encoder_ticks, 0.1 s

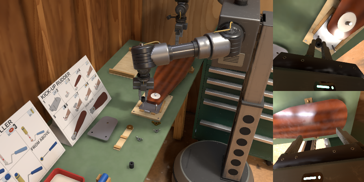R joints 101 48 -110 137 -77 -3 -2, 378 -297 203, 0 0 -100, -2 -100 0, 110. L joints 86 32 -113 107 -67 -11 -89, 462 231 83, 0 0 -100, -96 -29 0, 21. Torso joints 835. Base. Camera 90 1534 1124, 24 -77 -59, -95 -30 0
3201,2595,799,3605,1176,2013,2030,110,3027,2411,759,3271,1291,1926,1037,21,835,0,0,2048

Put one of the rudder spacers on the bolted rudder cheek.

3201,2594,799,3604,1176,2013,2030,110,3003,2406,752,3247,1308,1911,1018,0,834,0,0,2048
